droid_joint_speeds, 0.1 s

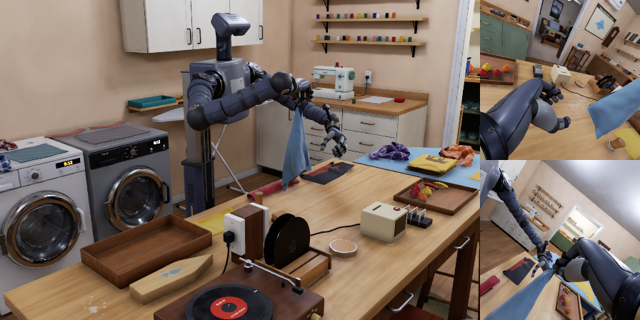R joints 66 60 -44 89 141 -78 -59, 499 -221 427, 1 58 -81, 2 81 58, 0, tips 13 42 124, 21 47 125, 6 49 127, -13 47 122, -28 49 109. L joints 48 35 -63 92 91 -27 33, 559 -20 197, -22 -85 -48, -96 27 -4, 41, tips 15 -19 125, 21 -75 125, 4 -75 125, -13 -75 121, -27 -77 109. Torso joints 818. Base. Camera 1099 -1813 734, -45 84 -30, 88 47 -2

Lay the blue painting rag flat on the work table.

[0.17, -0.32, -0.05, -0.39, 0.08, -0.67, -0.14, 1.00, 0.000, 0.000, 0.000, 0.000, 0.000, 0.000, 0.000, 0.000, 0.000, 0.000, 0.000, 0.000, 0.000, 0.000, 0.000, -0.08, -0.15, 0.04, -0.10, 0.12, 0.04, -0.05, 0.57, 0.000, 0.000, 0.000, 0.000, 0.000, 0.000, 0.000, 0.000, 0.000, 0.000, 0.000, 0.000, 0.000, 0.000, 0.000, 0.000, 0.000, 0.000, 0.00]
